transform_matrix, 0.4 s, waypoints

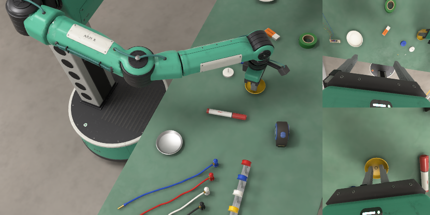R 760 -34 17, 1 0 -100, 0 -100 0, 20. L 644 259 263, 0 0 -100, 0 -100 0, 110. Camera 948 -780 1149, -34 40 -85, 88 44 -15
right matrix: 1.000 -0.004 0.011 0.760 -0.004 -1.000 -0.002 -0.034 0.011 0.002 -1.000 0.017; gripper: 0.020
left matrix: 1.000 0.002 -0.003 0.644 0.002 -1.000 -0.001 0.259 -0.003 0.001 -1.000 0.263; gripper: 0.110

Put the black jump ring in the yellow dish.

right matrix: 1.000 -0.003 0.007 0.760 -0.003 -1.000 -0.002 -0.035 0.007 0.002 -1.000 0.025
left matrix: 1.000 0.002 -0.002 0.644 0.002 -1.000 0.000 0.259 -0.002 0.000 -1.000 0.263
